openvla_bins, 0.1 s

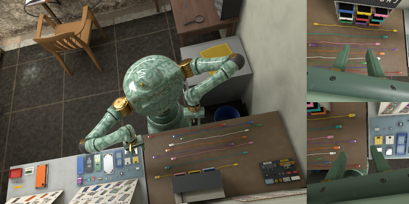R -86 288 1312, 26 60 76, -94 34 5, 51. L 240 144 1273, 14 87 47, -98 6 18, 35. Base. Camera 1577, -18 -37 -91

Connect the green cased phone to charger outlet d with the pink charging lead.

136 131 133 132 133 141 59 143 132 133 124 123 115 47 128 128 128
